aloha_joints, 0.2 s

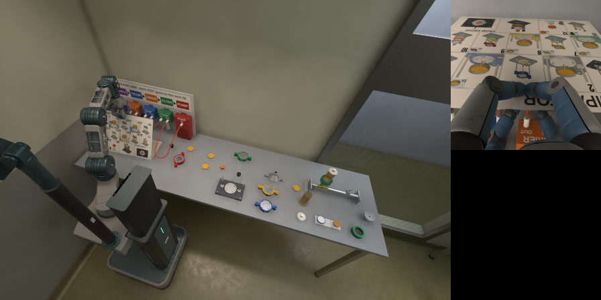R joints 53 19 25 65 -5 91 -28, 299 -534 252, -1 2 -100, 77 -63 -2, 12, tips 0 -11 156, 11 0 156, 0 19 157, -18 0 157. Torso joints 593. Base. Camera -640 341 1183, 14 -65 -75, -96 -28 6
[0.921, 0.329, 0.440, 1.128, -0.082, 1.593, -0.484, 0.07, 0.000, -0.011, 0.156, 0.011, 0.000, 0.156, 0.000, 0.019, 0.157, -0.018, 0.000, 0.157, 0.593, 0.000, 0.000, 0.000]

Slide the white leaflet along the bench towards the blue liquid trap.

[0.915, 0.338, 0.419, 1.161, -0.094, 1.561, -0.481, 0.06, 0.000, -0.012, 0.155, 0.011, 0.000, 0.156, 0.000, 0.020, 0.156, -0.018, 0.000, 0.157, 0.593, 0.000, 0.000, 0.000]
